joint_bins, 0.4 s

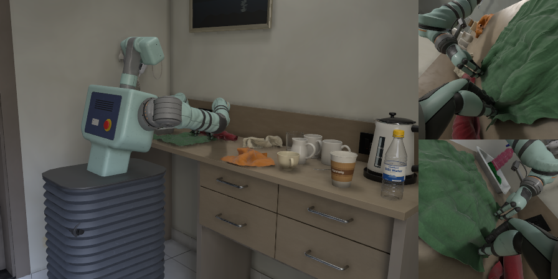R joints 88 14 -43 52 96 -78 -21, 645 82 854, 17 -1 -99, 11 99 1, 0, tips 14 35 106, 18 48 107, 3 42 107. L joints 77 55 -50 67 129 -81 -44, 652 213 854, 17 1 -98, -9 100 -1, 0, tips 13 -35 106, 20 -45 106, 3 -41 107. Torso joints 152. Base. Camera -797 -1386 1259, 68 70 -20, 72 -70 2

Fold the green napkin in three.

129 136 126 152 125 123 146 0 128 133 126 128 126 126 128 127 127 132 142 125 149 128 134 136 0 129 123 125 127 130 127 128 129 128 128 128 128 128
